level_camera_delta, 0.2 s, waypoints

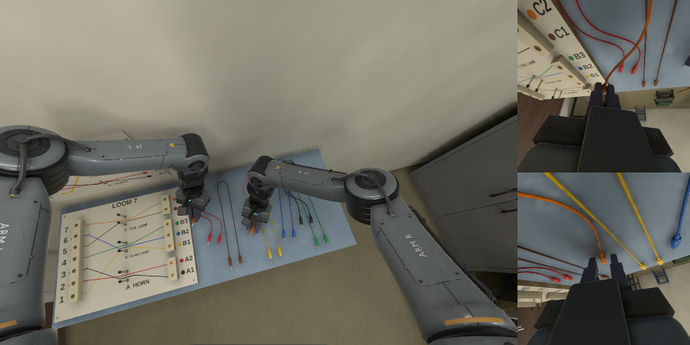R -21 836 103, -15 87 -48, 96 1 -28, 26. L -220 743 128, -14 87 -48, 96 0 -29, 10. Base. Head 0 69. Camera 860, 0 93 36, 100 0 0

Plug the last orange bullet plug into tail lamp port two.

R500508498500500500500 L500500500500500500490 B500500500 E501500
